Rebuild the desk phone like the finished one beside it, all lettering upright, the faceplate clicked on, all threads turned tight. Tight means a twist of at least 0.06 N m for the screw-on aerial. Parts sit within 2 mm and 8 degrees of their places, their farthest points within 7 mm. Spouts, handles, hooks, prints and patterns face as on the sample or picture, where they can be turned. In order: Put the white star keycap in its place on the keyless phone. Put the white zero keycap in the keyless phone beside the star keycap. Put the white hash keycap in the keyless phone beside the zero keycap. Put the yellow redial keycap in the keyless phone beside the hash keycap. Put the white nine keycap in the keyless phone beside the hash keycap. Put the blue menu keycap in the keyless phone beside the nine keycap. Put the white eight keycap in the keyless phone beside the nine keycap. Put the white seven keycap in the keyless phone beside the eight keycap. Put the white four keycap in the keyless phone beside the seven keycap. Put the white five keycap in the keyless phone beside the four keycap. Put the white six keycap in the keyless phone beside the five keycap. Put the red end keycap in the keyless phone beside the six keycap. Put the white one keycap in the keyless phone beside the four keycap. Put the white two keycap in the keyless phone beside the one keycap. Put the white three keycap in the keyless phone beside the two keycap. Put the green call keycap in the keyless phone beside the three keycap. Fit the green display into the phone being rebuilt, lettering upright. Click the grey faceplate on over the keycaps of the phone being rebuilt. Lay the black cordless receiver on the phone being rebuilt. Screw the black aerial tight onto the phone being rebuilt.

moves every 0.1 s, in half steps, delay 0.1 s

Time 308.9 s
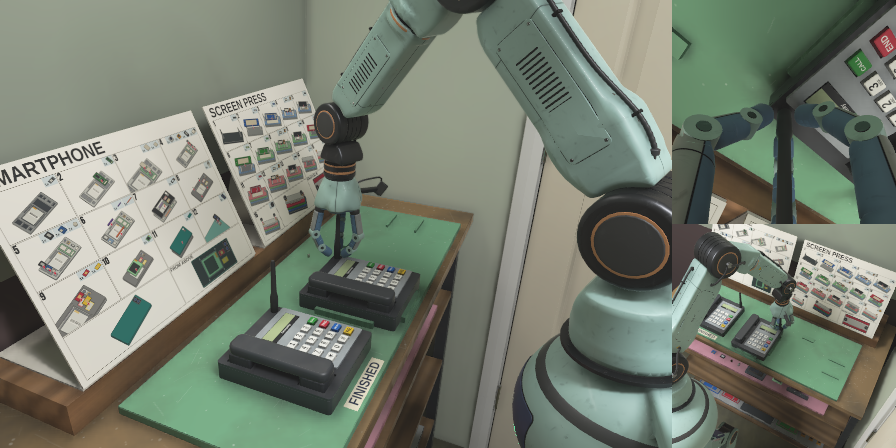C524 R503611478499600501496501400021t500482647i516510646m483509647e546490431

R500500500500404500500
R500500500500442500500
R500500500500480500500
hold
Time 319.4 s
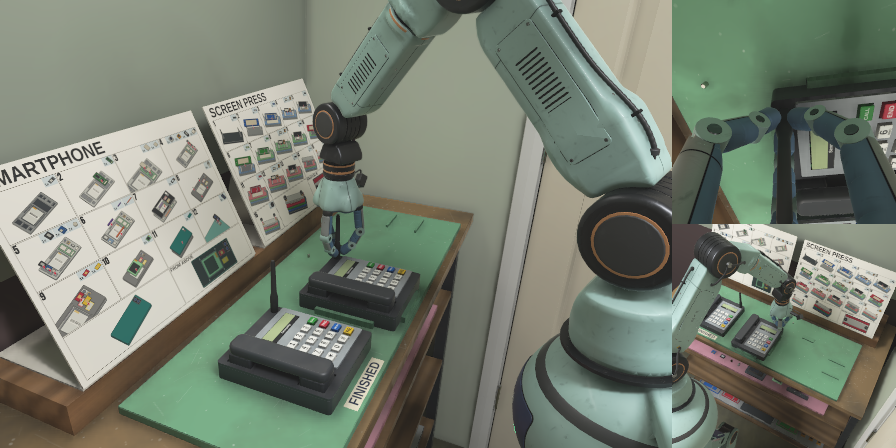C524 R503611478500600501548501412008t500488647i510506646m490506647e546490431

R500500500500600500500t500511494i486492492m514490491
R500500500500602500500t500513493i484491490m516489489
R500500500500602500500t500514492i482491489m518488488
R500500500500602500500t500515492i482490488
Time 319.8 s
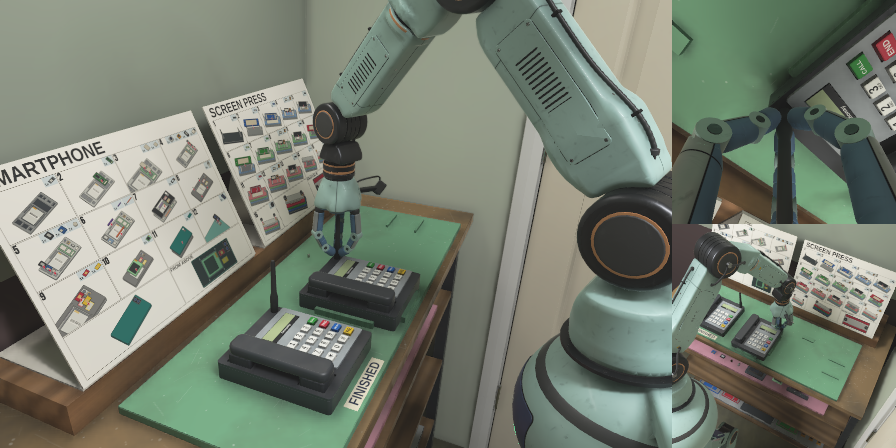C524 R503611478500600501480501402008t500489646i511506646m490506646e546490431

R500500500500602500500
R500500500500602500500t500514492
R500500500500602500500
R500500500500600500500
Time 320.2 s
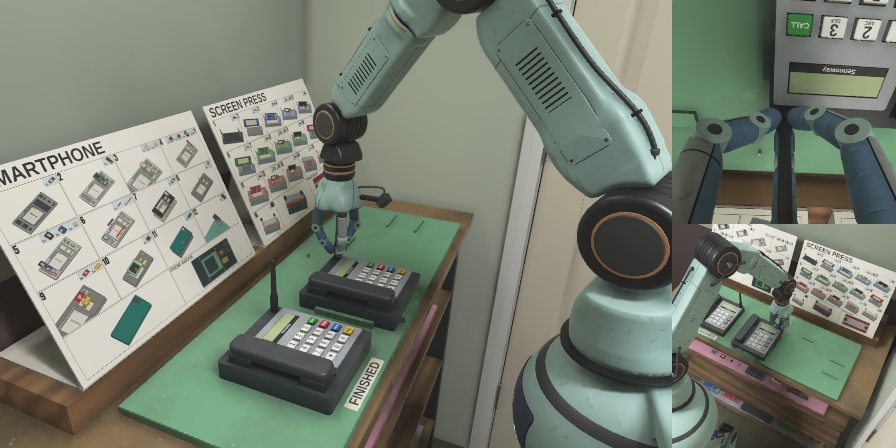C524 R503612478500600501417500444007t500489646i510506646m490506646e546490431

R500500500500602500500
R500500500500604500500
R500500500500602500500
R500500500500602500500i482491488m518487487
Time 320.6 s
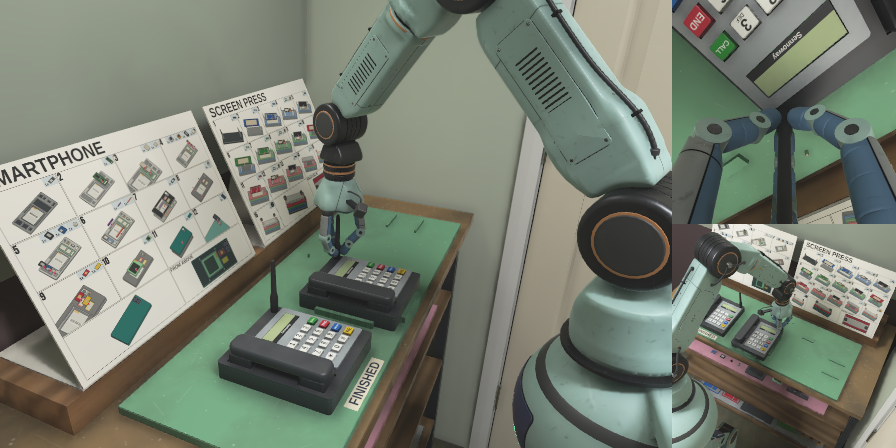C524 R503612478500600501402500518007t500489646i510506646m490506646e546490431

R500500500500602500500
R500500500500602500500
R500500500502604501500
R500500500502602501500
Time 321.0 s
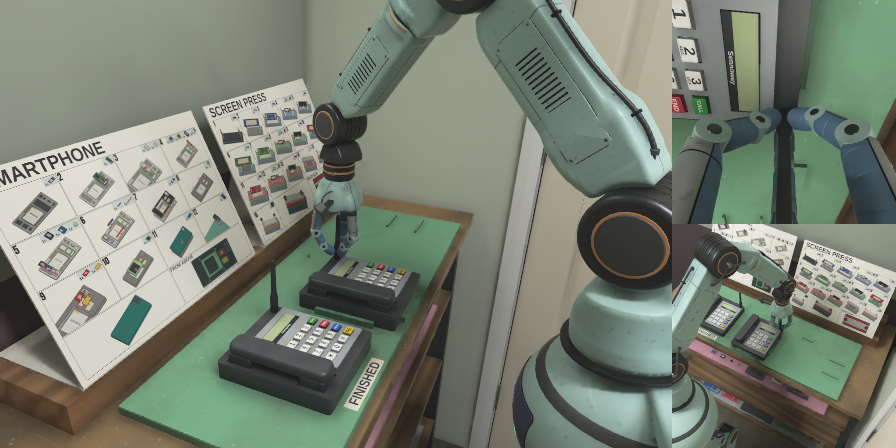C524 R503612478500600501443500582007t500489646i510506646m490506646e546490431

R500500500499602502500
R500500500499602502500
R500500500500602500500
R500500500500602500500
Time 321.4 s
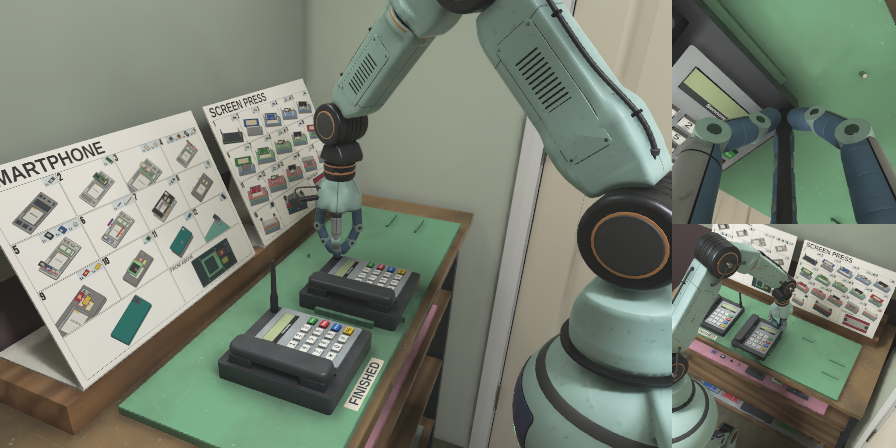C524 R503612478500600501517499598007t500489646i510506646m490506646e546490431

R500500500500602500500
R500500500500602500500
R500500500500602500500
R500500500500602500500
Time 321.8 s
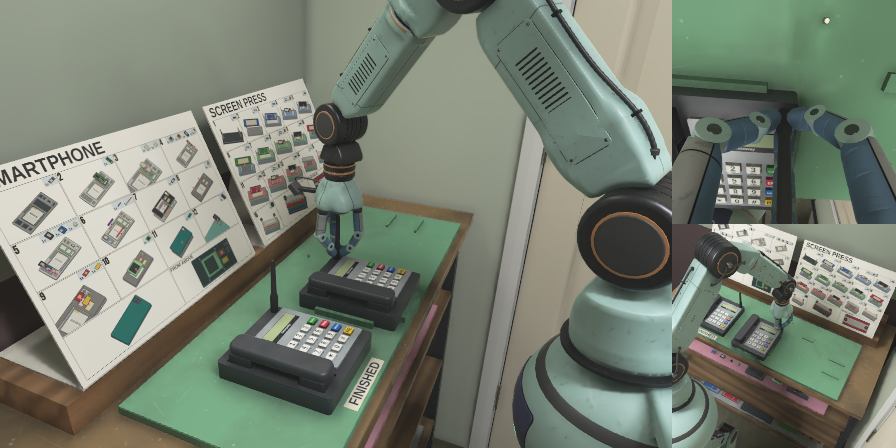C524 R503612478500600501582500558007t500489646i510506646m490506646e546490431

R500500500500602500500
R500500500500602500500
R500500500500602500500
R500500500500596500500
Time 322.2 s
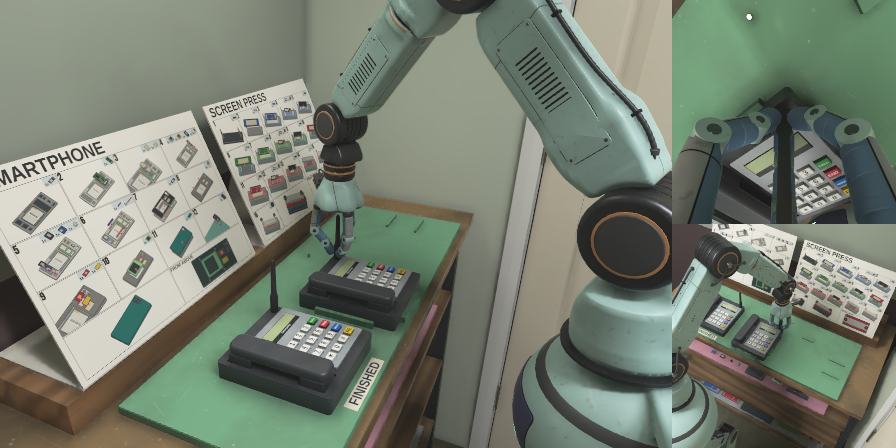C524 R503612478500600501599501484007t500489646i510506646m490506646e546490431

R500500500500560500500
hold
hold
Rm517487487
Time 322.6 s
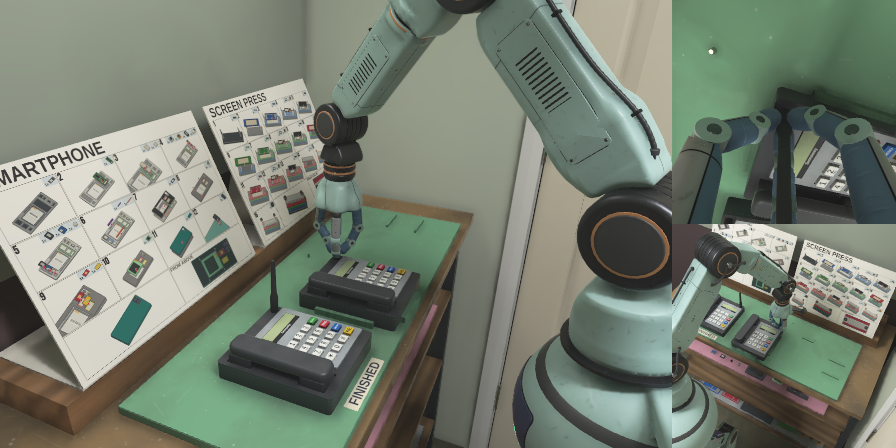C524 R503612478499600501582501442007t500489646i510506646m490506646e546490431

Rt500511494i486493491m513490491
Rt500504498i495498497m505496497
Rt500499500i501501500m499501500
Rt500497500i503502500m497502500
Rt500495500i504502500m496502500
Rt500494500i505503500m495503500
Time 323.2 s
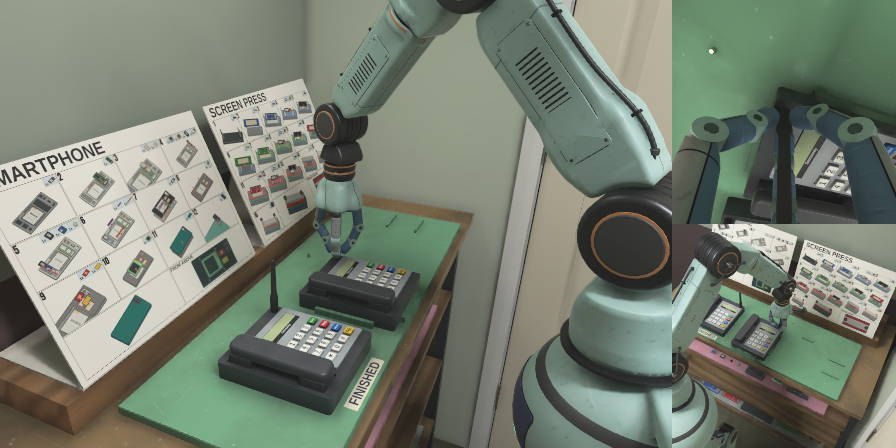C524 R503612478499600501582501443013t500486646i513507646m488507647e546490431

Rt500496500i503502500
Rm498501500
R500500500500494500500
R500500500500456500500
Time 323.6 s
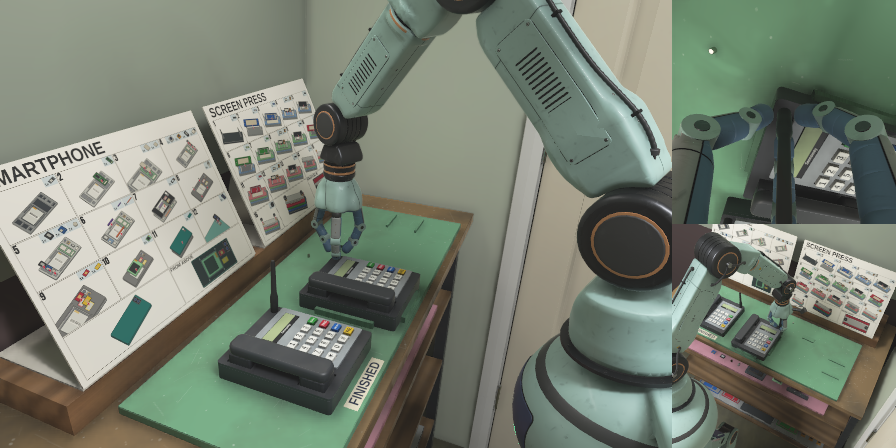C524 R503612478499600501582501443021t500481646i516509646m484510647e546490431

R500500500500414500500
R500500500500396500500i500500501
R500500500500392500500
R500500500500390500500
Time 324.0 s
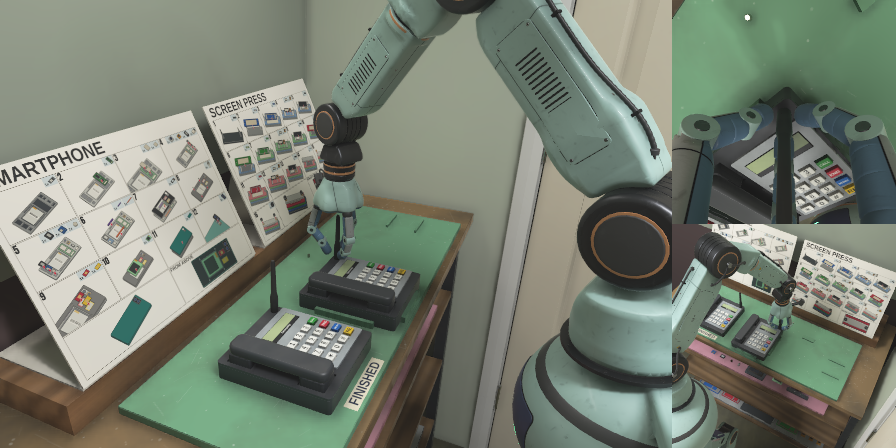C524 R503612478500600501600500503022t500481646i516509647m484509647e546490431

R500500500500392500500
R500500500500394500500
R500500500500392500500
R500498500500390500500
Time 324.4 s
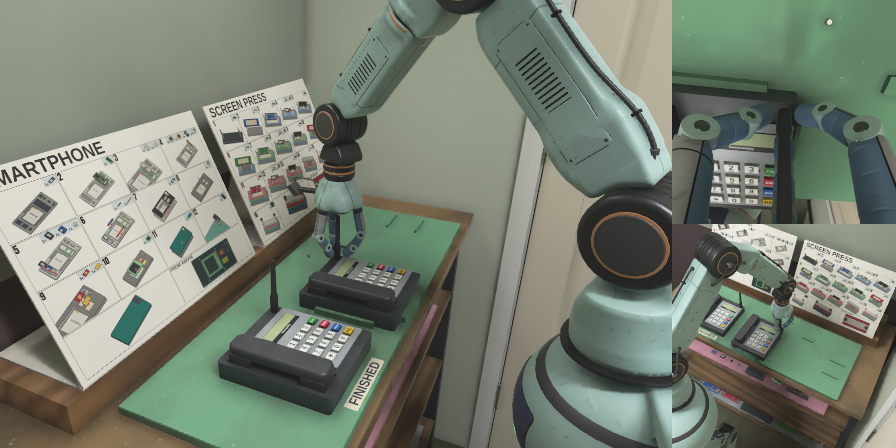C524 R503612478500600501566500575022t500481646i516509647m484509647e546490431

R500498500500392500500
R500500500500394500500
R500500500500392500500
R500500500500390500500
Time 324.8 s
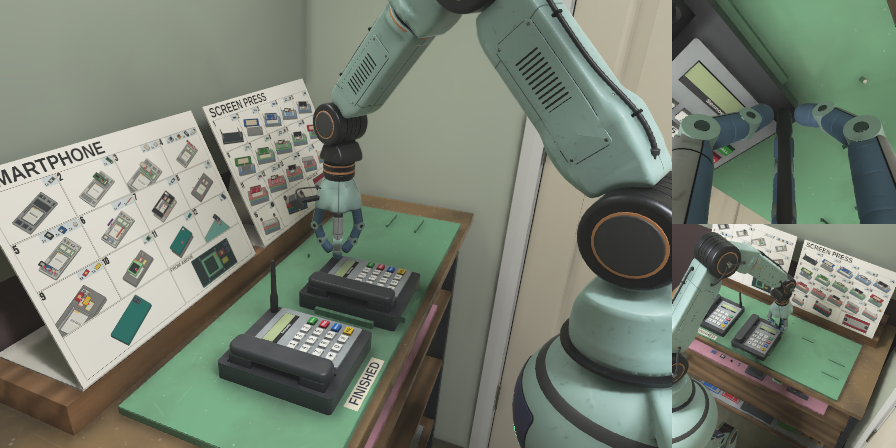C524 R503612478500600501490499599022t500481646i516509647m484509647e546490431

R500500500500392500500
R500500500500392500500
R500500500500392500500
R500500500500392500500
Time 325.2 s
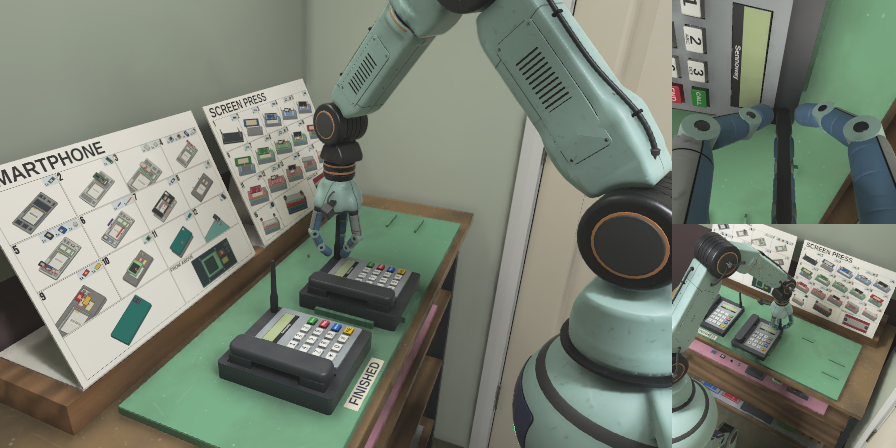C524 R503612478500600501420499560022t500481646i516509647m484509647e546490431

R500500500500392500500
R500500500500392500500
R500500500500392500500
R500500500501392498500
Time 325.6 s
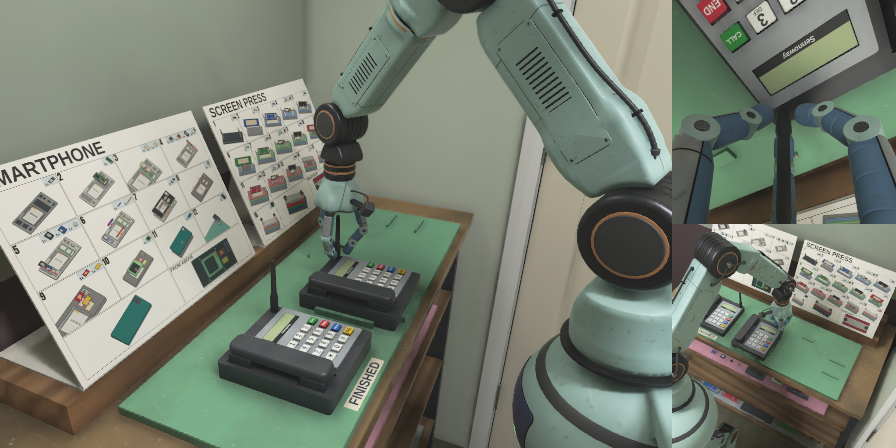C524 R503612478499600501402499483022t500481646i516509647m484509647e546490431

R500500500501392498500
R500500500500392500500
R500500500500392500500
R500500500500392500500
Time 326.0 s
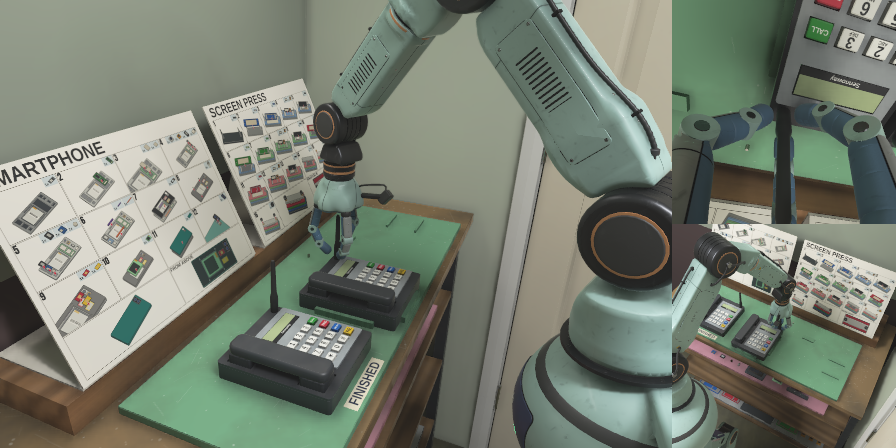C524 R503612478500600501446501416021t500481646i516509647m484509647e546490431

R500498500500392500500
R500500500500392500500
R500500500500400500500
R500500500500436500500
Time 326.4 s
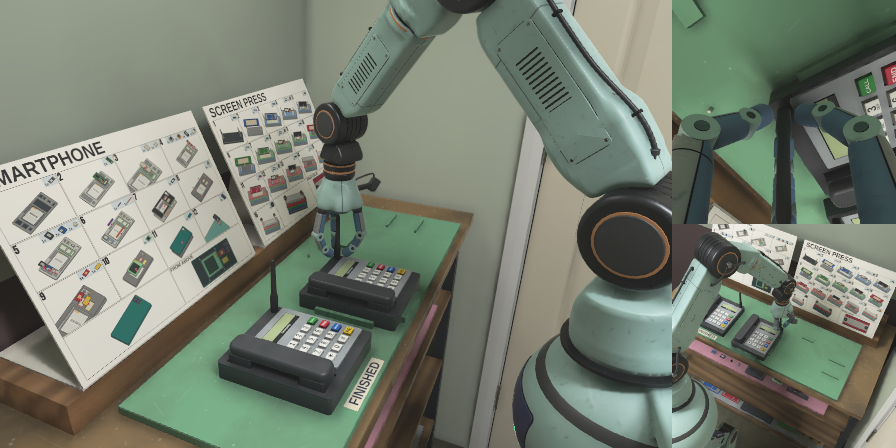C524 R503611478500600501524501403021t500481646i516509647m484509647e546490431

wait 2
R500500500500500500500
hold
Rt500505500i495497500m504498500
hold
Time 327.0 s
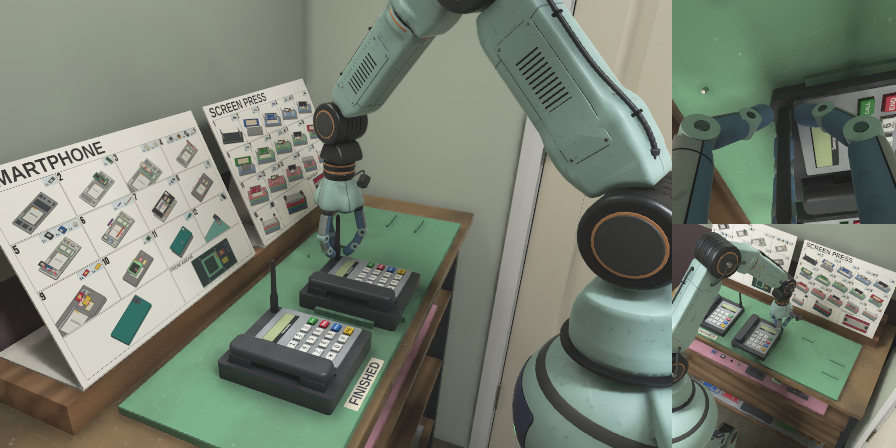C524 R503611478500600501542501409021t500481646i516509647m484509647e546490431

Ri495497499m504497500
Rt500505500i495497499m504497500
Ri495497500m504497500
Rt500499500i499500500m505498500
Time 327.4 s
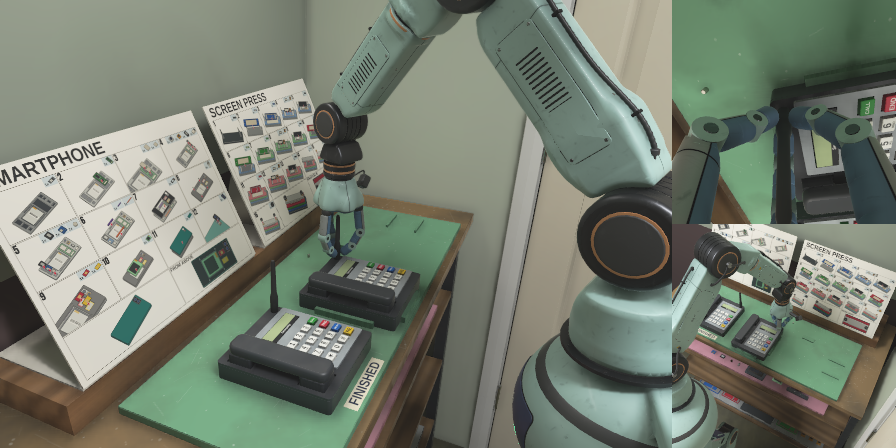C524 R503611478500600501542501409011t500487647i511507647m488507647e546490431

Rt500504498i495497497m505497497
Rt500510494i488493491m512493492
R499500502500508500500t500512494i486492491m513492491
R499500502500546500500
R500500500500586500500
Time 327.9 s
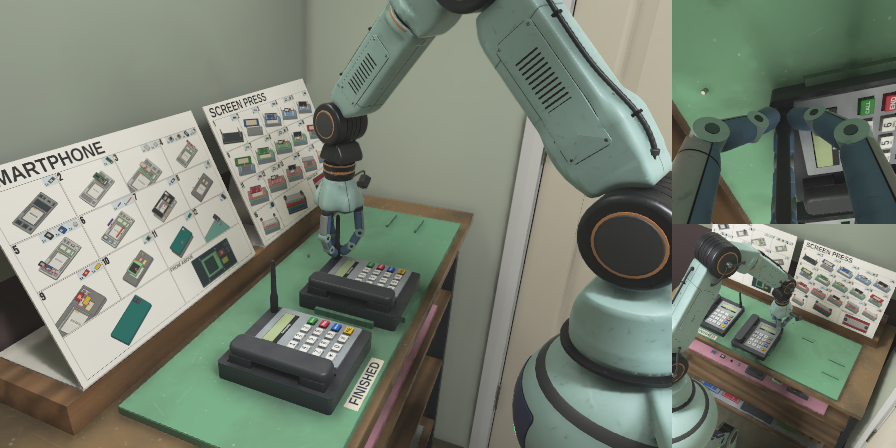C524 R503612478500600501539501408008t500488646i510506646m490506646e546490431

R500500500500604500500i486491492m513492492
R500500500500606500500t500512494i484490490m515491490
R500500500500608500500t500514493i482490489m517490489
R500500500500608500500i481490487m517488488
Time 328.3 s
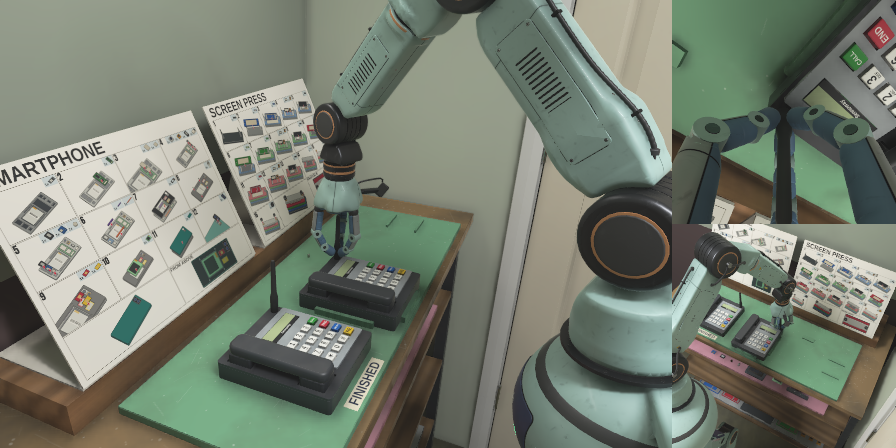C524 R503612478500600501469501405008t500488646i510505646m490506646e546490431

R500500500500608500500i480491487
R500500500500610500500i479493488m515487489
R501500498500610500500
R501500498500608500500i477496487m512485489
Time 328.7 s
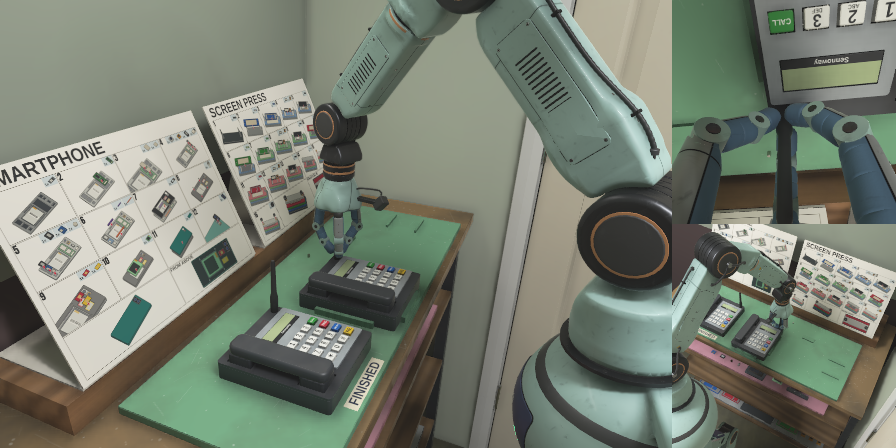C524 R503612478500600501409500459007t500488646i513502646m493508646e546490431

R501500498500608500500
R500500500500610500500i477499488m509481490
R500500500500608500500t501514492i476501488m507479490
R499498502499600502500t501514492i478504490m506476490
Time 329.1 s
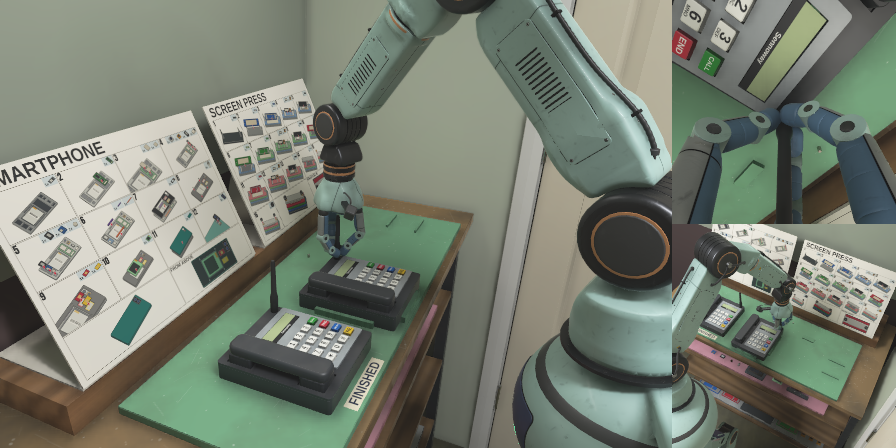C524 R503612478500600501408500539007t500489646i511498645m496511645e546490431

R499498502499562502500t501514492i478506490m505475489
R501498503500522500500t501514492i479508491m505474489
hold
Rt501514492i479509491
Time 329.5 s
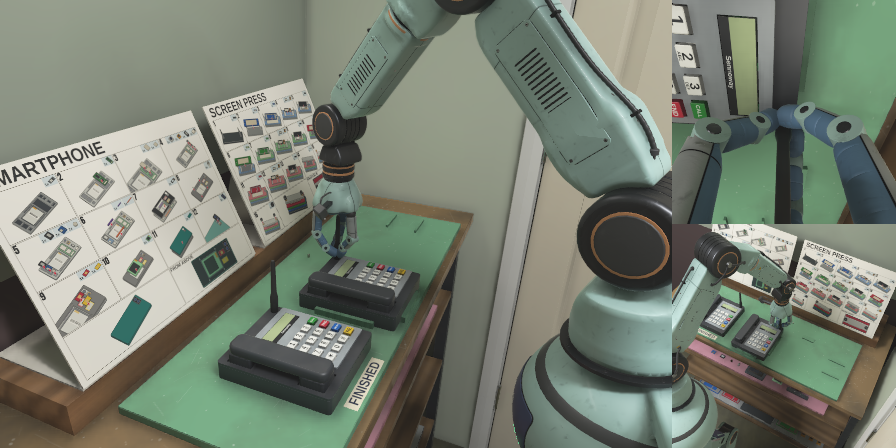C524 R503612477500600501437499577006t500489646i509497644m497512644e546490431

Rt501511494i485504493m506482492
Rt500504498i495501498m502495498
Rt500499500i501501500m499500500
Rt500497500i502502500m496501500
Rt500495500i503503500m494501500
Rt500488500i510510501m487503501
Rt500491500i512512501m486500502
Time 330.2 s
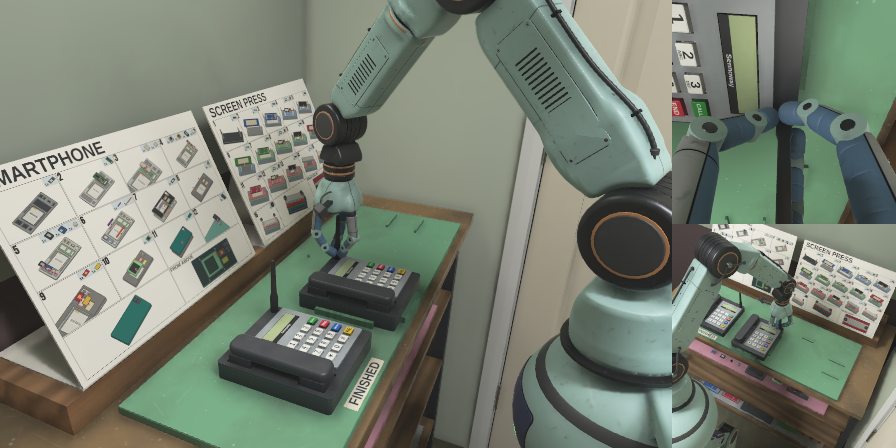C524 R503612478500600501437499577012t500486646i513497644m495514644e546490431

Ri508513502m489498502
Ri502507501
Rt500500501
hold
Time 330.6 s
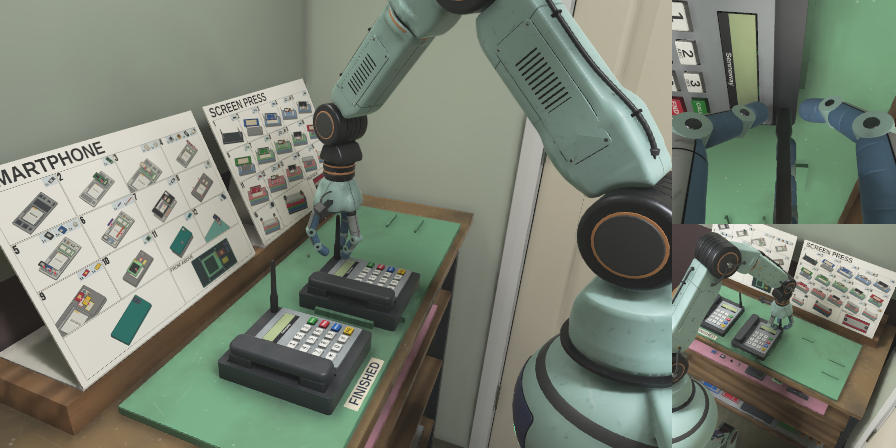C524 R503612478500600501437499577031t500477646i522511646m481513646e546490431

hold
Ri499500501
hold
Rm499499500
R500498500t500494500i504503500m494502500
R500482500t500482500i515509500m484508501
R500462500t500476500i521513500m478512501
R500438500m483510500
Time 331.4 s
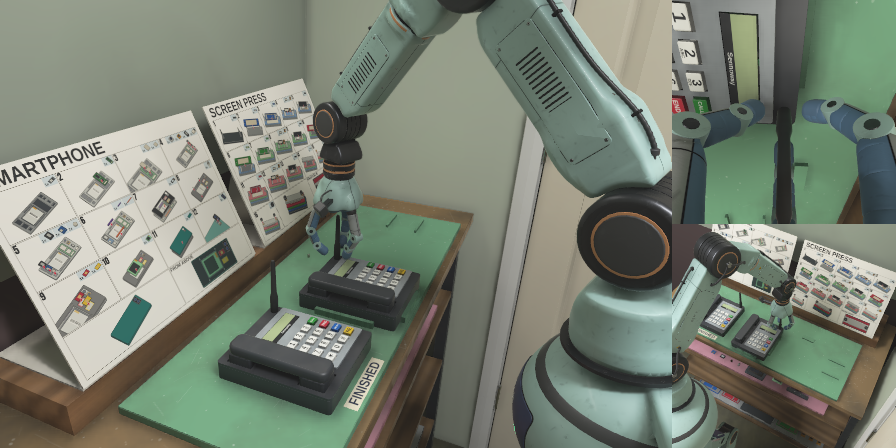C524 R503610478500600501436499577042t500470647i525514647m475514647e546489430

R500420500t500490499
R500410500
R501410498
R503412495
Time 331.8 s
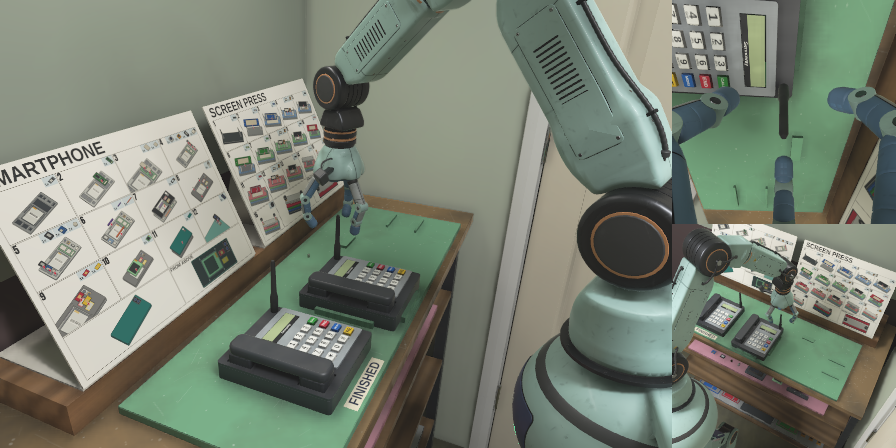C524 R503594478500600501436499577080t500452646i541524647m459524647e552483425

R508416488
R521428469
R532442449
R530462453
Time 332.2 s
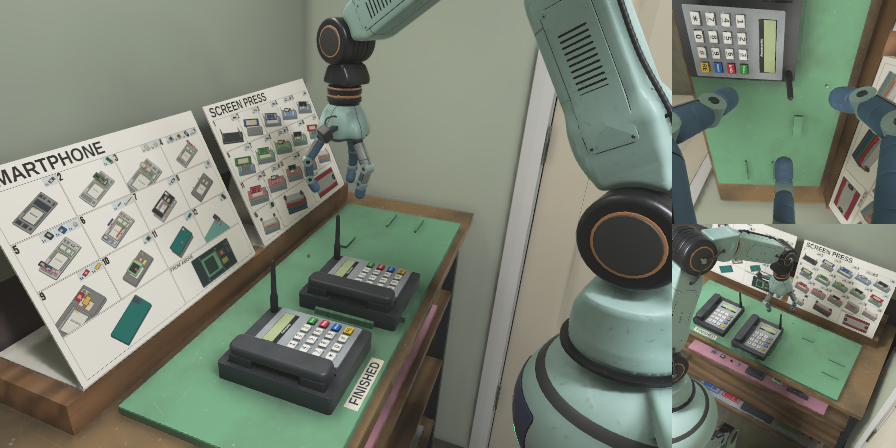C524 R506575474500600501437499577081t500451646i542525647m458524647e560476417

R521476466
R510490482
hold
hold
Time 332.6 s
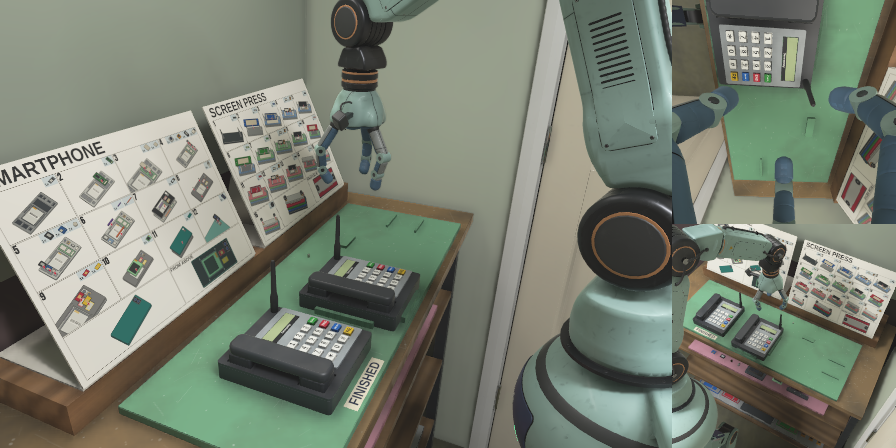C524 R511569466500600501437499577081t500451646i542525647m458524647e566472409

hold
hold
hold
hold
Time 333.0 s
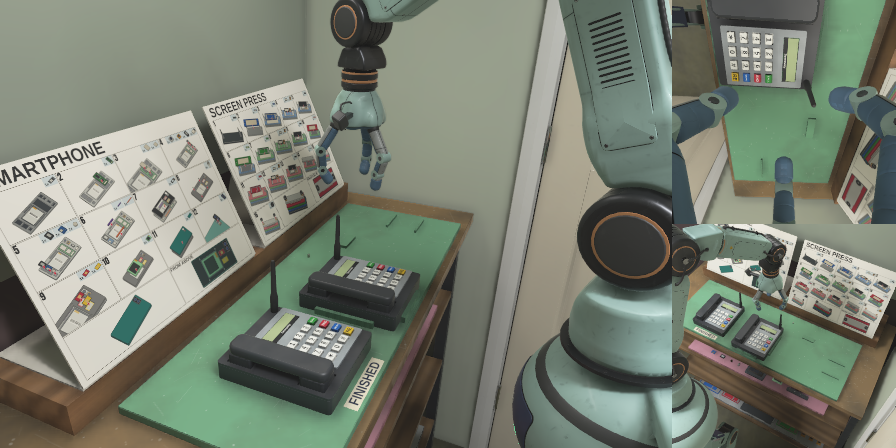C524 R511570466500600501437499577081t500451646i542525647m458524647e566472409

hold
hold
hold
hold
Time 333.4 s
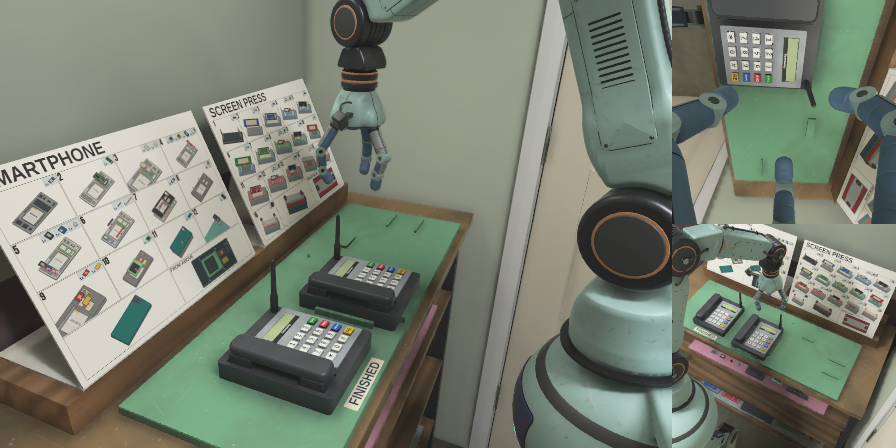C524 R511570466500600501437499577081t500451646i542525647m458524647e566472410

hold
hold
hold
hold
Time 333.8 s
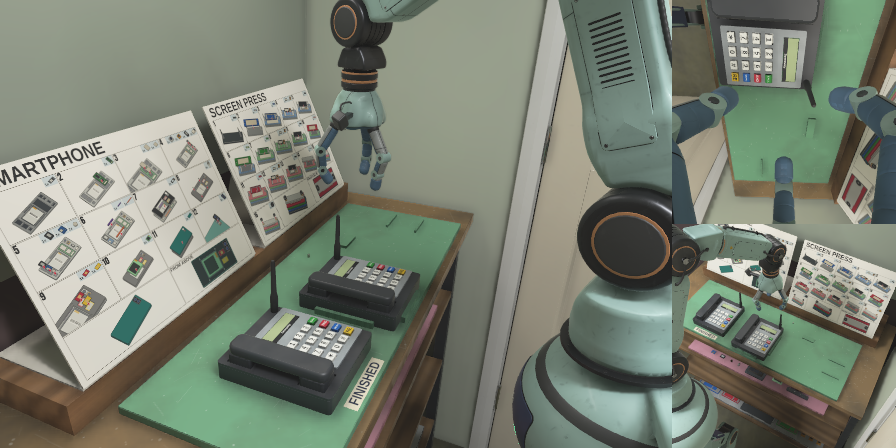C524 R511570466500600501437499577081t500451646i542525647m458524647e566472410

done
